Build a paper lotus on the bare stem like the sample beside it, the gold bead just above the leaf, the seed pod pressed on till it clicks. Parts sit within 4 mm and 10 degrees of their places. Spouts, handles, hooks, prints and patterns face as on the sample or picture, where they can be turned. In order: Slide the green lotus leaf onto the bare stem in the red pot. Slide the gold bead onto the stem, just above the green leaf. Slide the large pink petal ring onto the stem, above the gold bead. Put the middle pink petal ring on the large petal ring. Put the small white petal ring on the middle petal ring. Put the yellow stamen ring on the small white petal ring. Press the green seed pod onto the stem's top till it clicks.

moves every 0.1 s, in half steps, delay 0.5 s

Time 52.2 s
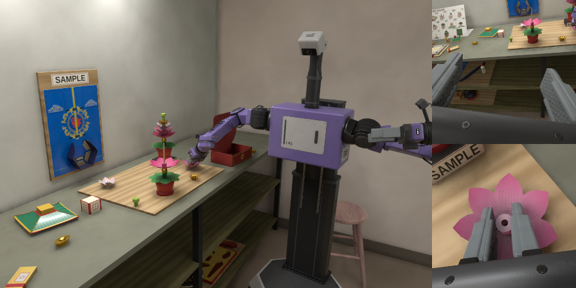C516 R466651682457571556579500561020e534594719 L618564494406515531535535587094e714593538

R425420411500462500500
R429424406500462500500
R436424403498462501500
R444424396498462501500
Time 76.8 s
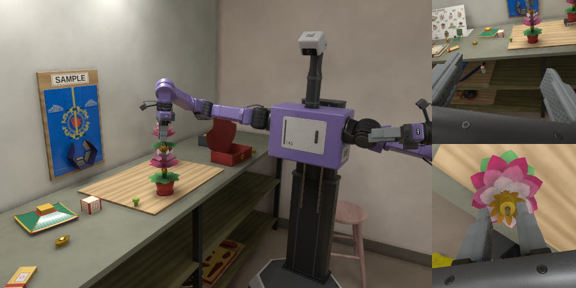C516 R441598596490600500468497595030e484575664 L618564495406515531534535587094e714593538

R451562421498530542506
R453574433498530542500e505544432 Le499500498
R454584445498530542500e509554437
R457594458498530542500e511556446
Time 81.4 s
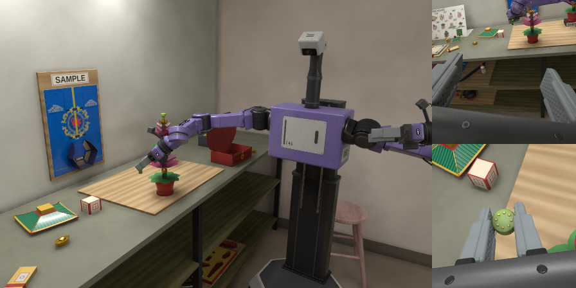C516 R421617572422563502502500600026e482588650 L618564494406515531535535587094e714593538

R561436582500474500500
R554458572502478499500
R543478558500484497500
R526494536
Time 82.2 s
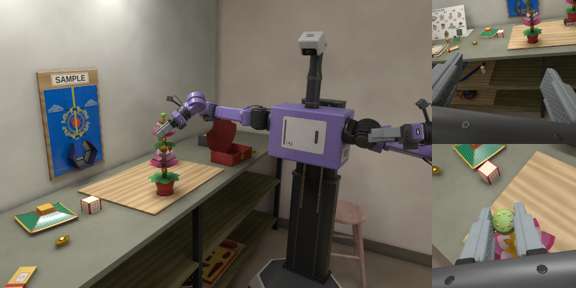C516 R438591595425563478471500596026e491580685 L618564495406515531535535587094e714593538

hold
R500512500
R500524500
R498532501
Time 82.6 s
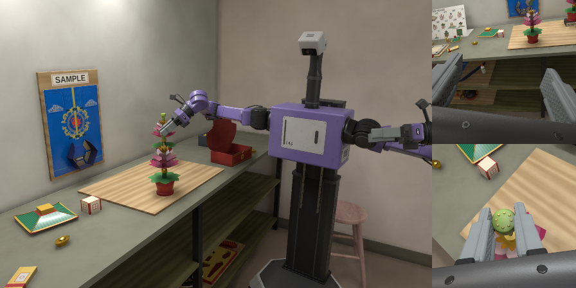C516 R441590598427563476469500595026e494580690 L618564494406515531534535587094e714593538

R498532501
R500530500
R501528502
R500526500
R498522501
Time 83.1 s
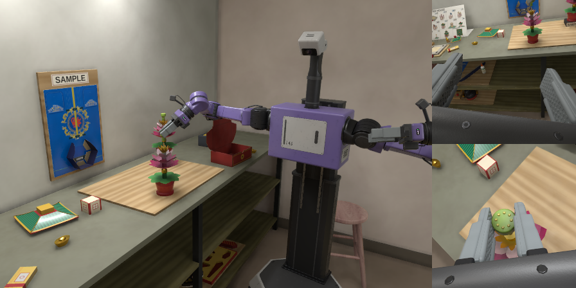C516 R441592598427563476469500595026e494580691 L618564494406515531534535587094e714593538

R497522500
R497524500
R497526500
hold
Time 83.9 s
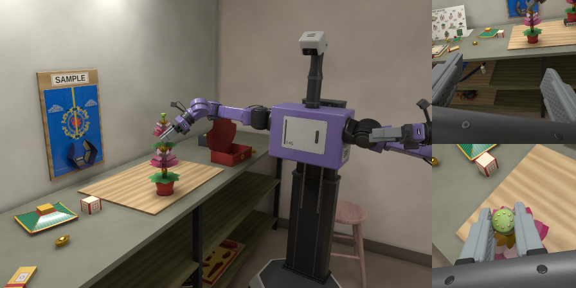C516 R441598598425562475469500595026e496581693 L619564495406515531534535587094e714593538

R498502501
R498498501
R500496500
hold
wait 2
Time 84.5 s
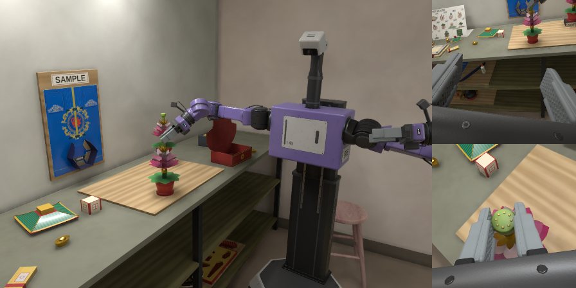C516 R441598598425562475469500595026e496581693 L619564494406515531534535587094e714593538

R501498502
R501500502498500501526
hold
R501502502500500500500
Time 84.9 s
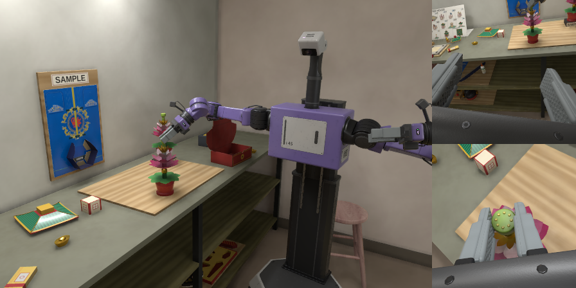C516 R441598598427564476469500595026e495581692 L618564494406515531534535587094e714593538

hold
R500500500
R506486501
R512470503500500500506
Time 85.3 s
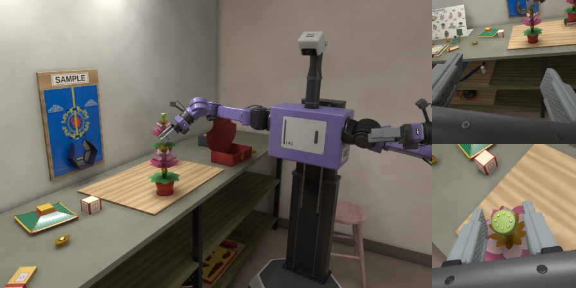C516 R441598598427563475469500595052e495581692 L618564494406515531535535587094e714593538

R529450508
R545438515500500500509
R559434520
R563440522500500500503e509492508
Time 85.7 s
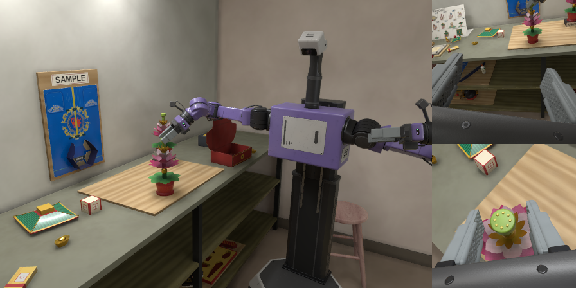C516 R441598598427563476469500595052e495581692 L618564494406515531534535587094e714593538

R556452520e507492505
R542464515e504494505
R527480509e504494502
hold
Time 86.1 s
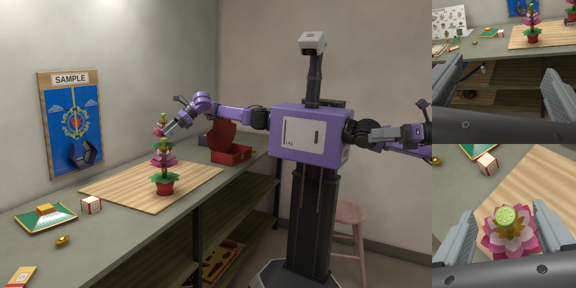C516 R445591599427563475469500595067e495580692 L618564494406515531534535587094e714593538

hold
hold
hold
hold
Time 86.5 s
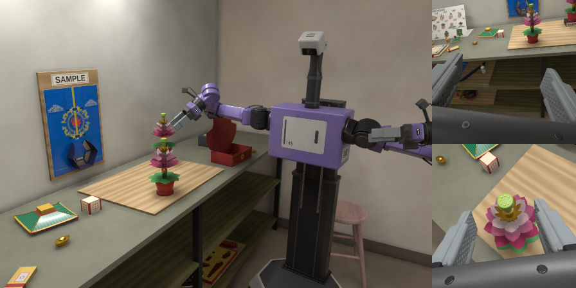C516 R454583602426563475469500595070e496579694 L618564494406515531534535587094e714593538

hold
hold
hold
hold
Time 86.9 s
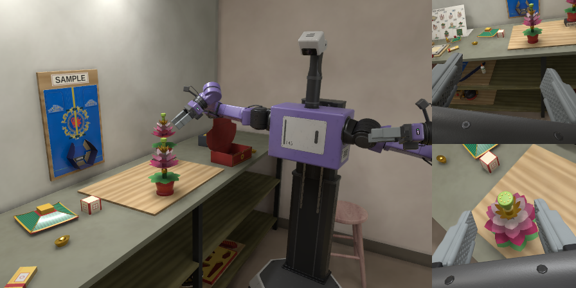C516 R455582603427563475469500595070e497579694 L618564494406515531534535587094e714593538

hold
hold
hold
hold
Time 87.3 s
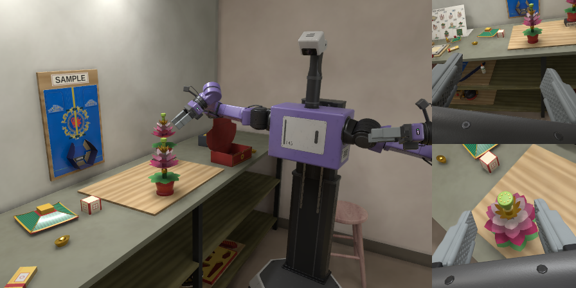C516 R455582603427563475469500595070e497579694 L618564494406515531534535587094e714593538

hold
hold
hold
hold
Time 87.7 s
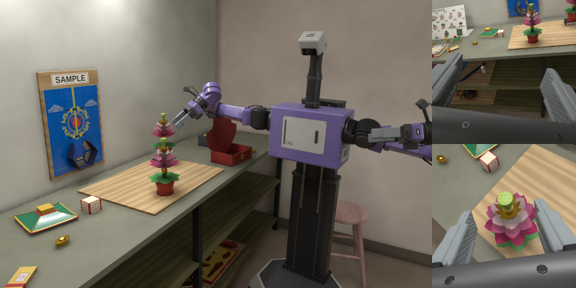C516 R455582603427563476469500595070e497579694 L618564494406515531534535587094e714593538

done
